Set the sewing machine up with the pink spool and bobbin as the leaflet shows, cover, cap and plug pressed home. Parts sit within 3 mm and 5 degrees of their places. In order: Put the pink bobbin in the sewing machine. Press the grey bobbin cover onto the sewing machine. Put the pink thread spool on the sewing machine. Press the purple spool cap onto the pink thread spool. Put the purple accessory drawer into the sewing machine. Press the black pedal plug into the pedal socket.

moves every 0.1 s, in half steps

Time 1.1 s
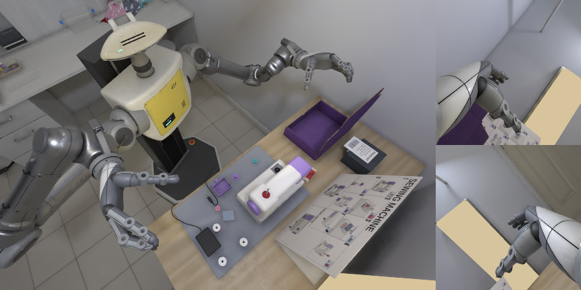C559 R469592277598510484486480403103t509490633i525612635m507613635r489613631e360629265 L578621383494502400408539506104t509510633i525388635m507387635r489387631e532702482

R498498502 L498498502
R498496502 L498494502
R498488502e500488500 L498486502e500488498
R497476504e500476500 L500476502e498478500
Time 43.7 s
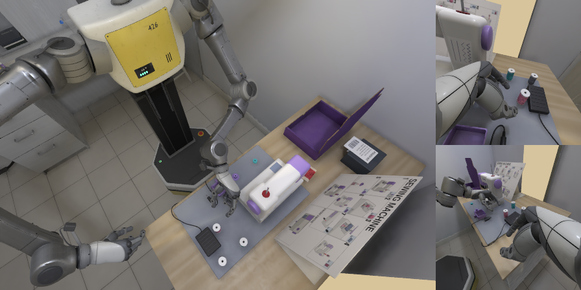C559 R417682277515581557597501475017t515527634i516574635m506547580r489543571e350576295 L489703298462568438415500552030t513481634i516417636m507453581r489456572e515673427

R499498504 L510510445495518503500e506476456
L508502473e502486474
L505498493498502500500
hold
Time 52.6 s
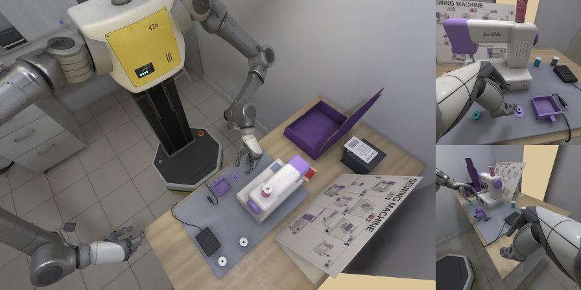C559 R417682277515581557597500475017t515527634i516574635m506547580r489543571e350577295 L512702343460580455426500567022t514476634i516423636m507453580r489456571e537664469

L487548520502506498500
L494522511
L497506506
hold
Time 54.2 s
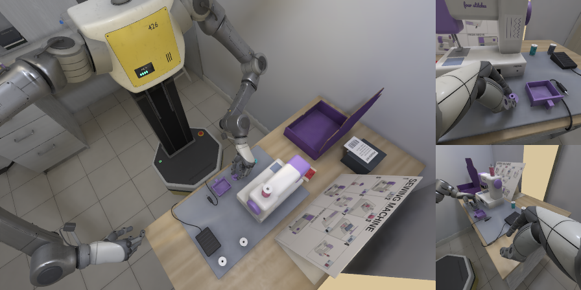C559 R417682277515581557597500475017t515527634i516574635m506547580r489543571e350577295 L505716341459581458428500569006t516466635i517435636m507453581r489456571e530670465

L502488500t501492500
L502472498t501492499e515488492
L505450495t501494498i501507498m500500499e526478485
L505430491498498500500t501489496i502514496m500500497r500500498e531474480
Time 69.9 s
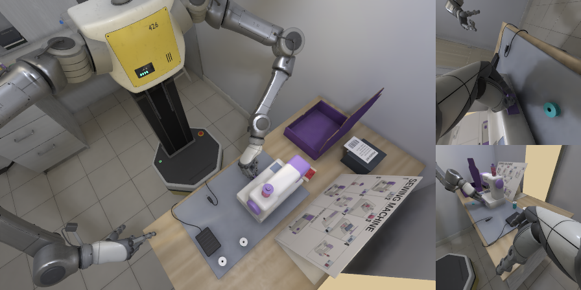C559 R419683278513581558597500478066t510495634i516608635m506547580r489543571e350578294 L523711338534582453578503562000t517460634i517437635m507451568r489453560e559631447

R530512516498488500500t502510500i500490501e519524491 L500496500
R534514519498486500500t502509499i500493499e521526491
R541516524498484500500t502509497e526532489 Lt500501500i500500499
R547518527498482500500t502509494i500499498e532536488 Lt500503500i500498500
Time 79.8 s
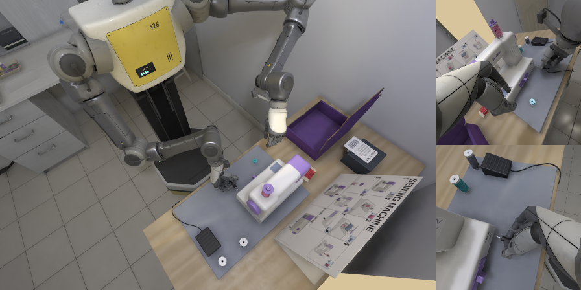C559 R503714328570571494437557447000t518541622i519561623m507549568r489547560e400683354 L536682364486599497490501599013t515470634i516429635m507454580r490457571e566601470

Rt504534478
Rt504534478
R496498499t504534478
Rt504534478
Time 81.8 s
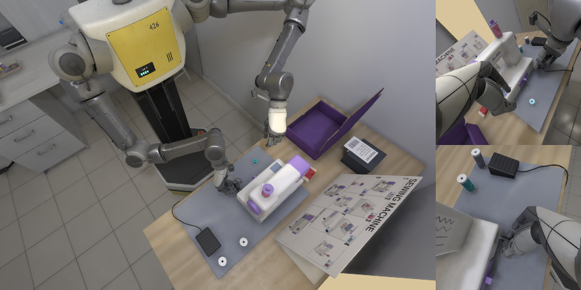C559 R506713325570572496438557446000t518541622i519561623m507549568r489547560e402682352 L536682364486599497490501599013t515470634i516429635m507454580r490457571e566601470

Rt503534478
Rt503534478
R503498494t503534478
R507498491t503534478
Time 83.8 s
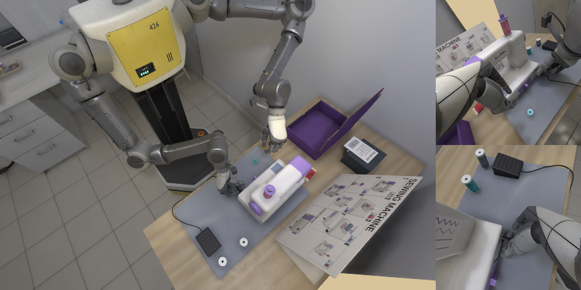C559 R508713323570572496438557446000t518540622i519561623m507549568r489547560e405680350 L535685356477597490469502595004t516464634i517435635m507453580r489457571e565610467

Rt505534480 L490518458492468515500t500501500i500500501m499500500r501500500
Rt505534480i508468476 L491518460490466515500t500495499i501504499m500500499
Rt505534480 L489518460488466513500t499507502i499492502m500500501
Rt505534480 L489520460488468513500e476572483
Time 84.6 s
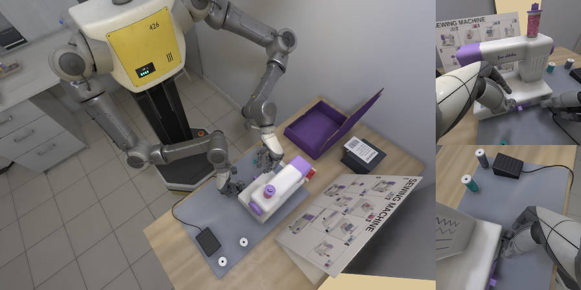C559 R508713323570572496438557446000t518540622i519561623m507549568r489547560e405680350 L531693338468587462428503569005t516465634i517434635m507453580r490457571e555641460

Rt505534479 L487520460486468512500
Rt505534479 L487520460486468512500
Rt505534479 L489520464488470511500e454560469
Rt505534479 L490524472493478509500e461544475
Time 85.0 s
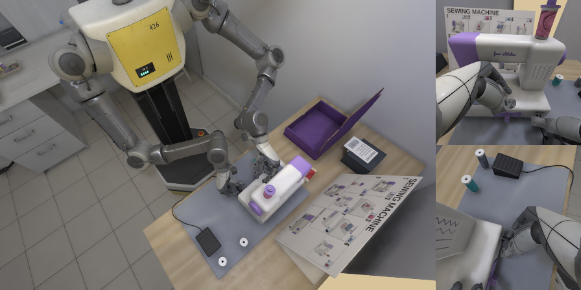C559 R508713323570572496438557446000t518540622i519561623m507549568r489547560e405680350 L529698329470580448414501551006t516465634i517434635m507453580r490457571e545655455

Rt505534479 L492524483495486505500e470532484
Rt505534479 L495516493
Rt505534479
Rt505534479
Rt505534479
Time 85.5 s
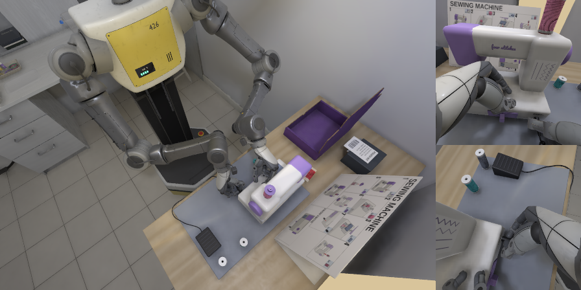C559 R508713323570572496438557446000t518540622i519561623m507549568r489547560e405680351 L528701327470579446412500548006t516465634i517434635m507453580r490457571e541660453

Rt505534479 L496500501
R500500500t505534479 L496506499
R500500498t505534479 L494514499
R503500496t505534479 L494514501
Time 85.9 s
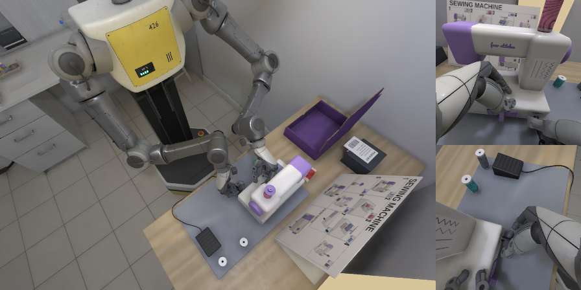C559 R508713323570572496438557446000t518540622i519561623m507549568r489547560e405680350 L528702327470579446412500548004t516463633i517434635m507453580r490457571e540660453

R505502495t505534479 L494514503t500502501
R507502495t505534479 L496514501
R507502493t505534479 Lt499505502
Rt505534479 Lt499507502i499501500
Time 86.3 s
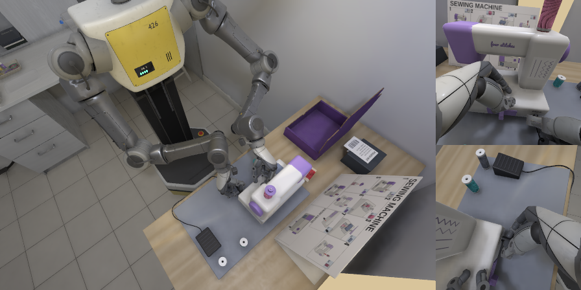C559 R509713322570572496438557446000t518540622i519561623m507549568r489547560e405680350 L527702327471578445412501548002t517461633i517432635m507453580r490457571e540661453

Rt505534479
R503502496t505534479 L500510498t498509502
R500500498t505534480 L502506498t498510502i499501500
R500500500t505534480 L502500500
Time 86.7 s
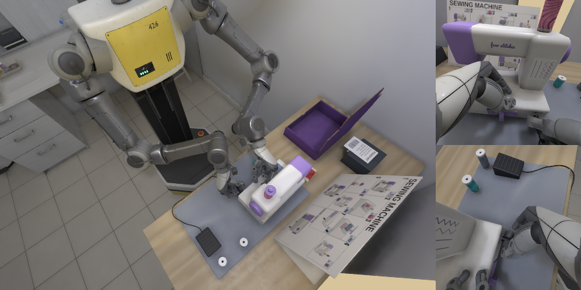C559 R509713322570572496438557446000t518540622i519561623m507549568r489547560e405680350 L528702327470579446412500548004t516464634i517434635m507453580r490457571e540660453

R498500502t505534479 L500494502t498509502
R498500502t505534479
Rt505534479 L498496502t499505501
Rt505534479 Lt500502500
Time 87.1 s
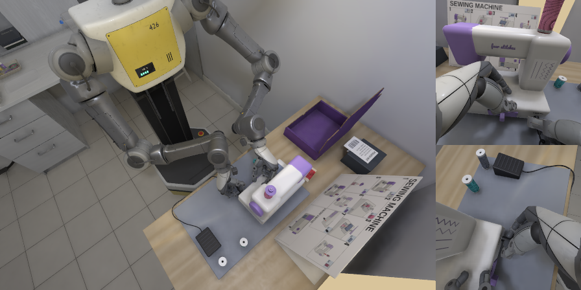C559 R509713322570572496438557446000t518540622i519561623m507549568r489547560e405680351 L528701327470579446412500548012t515471636i517434636m507453580r490457571e541660453

Rt505534479 Lt500499500
Rt503525487i505476485 L498492502t501496499i500498500
R498500500t501508497i502492497 L495476507t500499499i499495500
Rt500499500i500501500 L496460518t500504499i500492500e519480511
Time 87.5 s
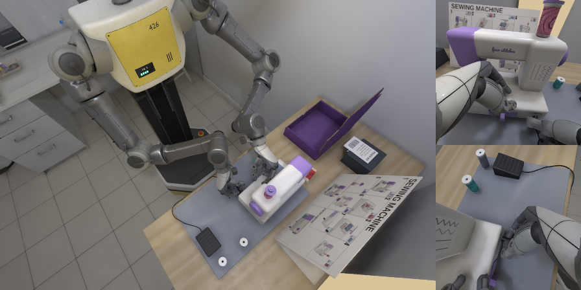C559 R509713322570572496438557446000t518539622i520561623m507549568r489547560e405680351 L528698328471579446412500548012t515470635i516431636m507453580r490457571e541660453

R500500500 L499450540t499508499i500490500e526472530
Ri499501500 L502446561t499510500i500489500e527468552
Rt500500499i500501500 L506442575t498510500i499489500e527464566
R496498501t500498500i500503500 L506442577t498510500i499489500e527458568
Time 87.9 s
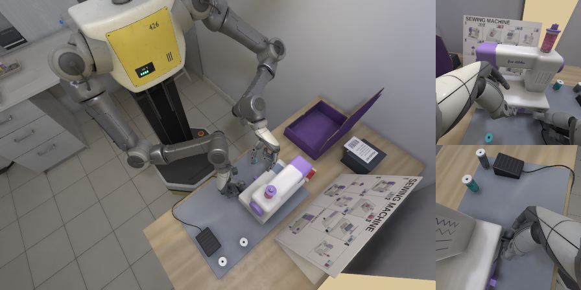C559 R509713322570572496438557446002t518538622i519563623m507549568r489547560e405680351 L529688340471579446412500548028t514480634i516418636m507453580r490457571e547653464

R486488502t499493500i499508500m500499504r500498503 L504452563i500493500e521464555
R471476504t498488500i498511500m500498507r500499505 L500466542e515472538
R456466512t498488500i498511500m500498508r500499506 L497482522
R445460521t498490500i498510500m500500507r500499506e462510499
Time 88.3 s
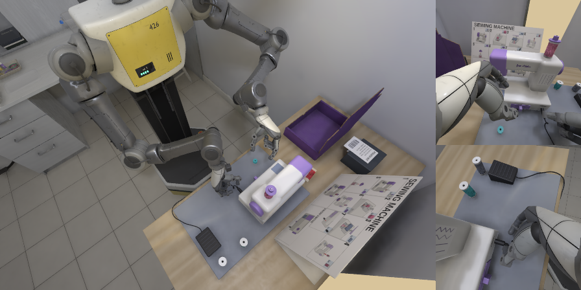C559 R503709324570572496438557446017t516527622i517575623m507546575r489546565e401681351 L530680350471579446412500548038t512486634i516411636m507453580r490457571e550647473

R432454527t499491501i499509501m500501505r500499505
R428452526r500498504
R440460524r500499502
R459472517m500500501
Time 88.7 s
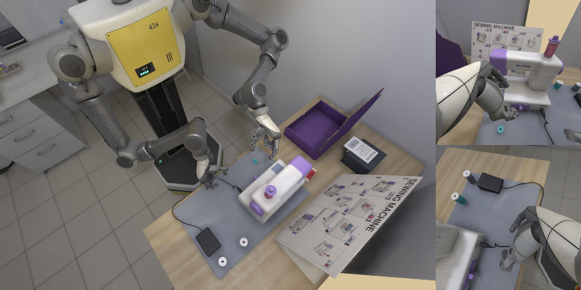C559 R489699330570571496439558446031t514518623i516583624m507547580r489543571e391684353 L530680350470579446412500548038t512486634i516411636m507453580r490457571e550647473

R481486509
hold
R498498500
hold
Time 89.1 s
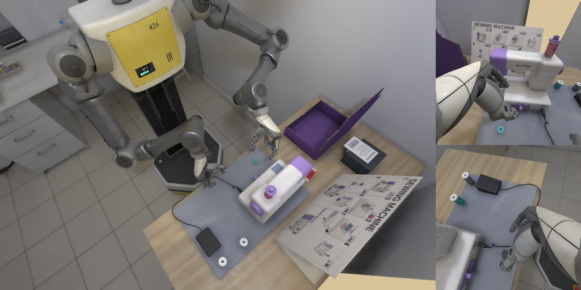C559 R487698330570572496438557446031t514518623i516583624m507547580r489543571e390685354 L530681350470579446412500548038t512486634i516411636m507453580r490457571e550647473

hold
hold
hold
hold
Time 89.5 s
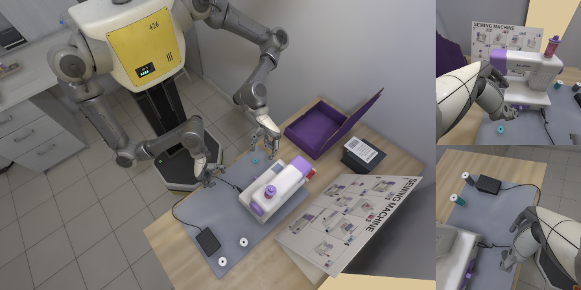C559 R487698330570572496438557446031t514518623i516583624m507547580r489543571e390685354 L530680350470579446412500548038t512486634i516411636m507453580r490457571e550647473

hold
hold
hold
hold
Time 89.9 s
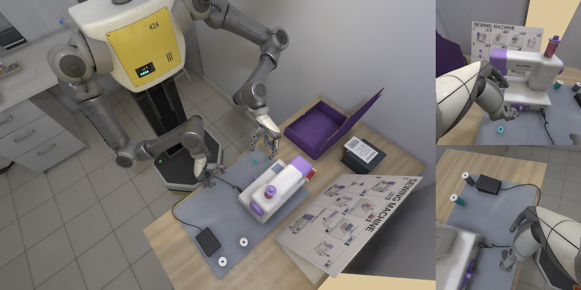C559 R487698330570572496438557446031t514518623i516583624m507547580r489543571e390685354 L530680350470579446412500548038t512486634i516411636m507453580r490457571e550647473

done
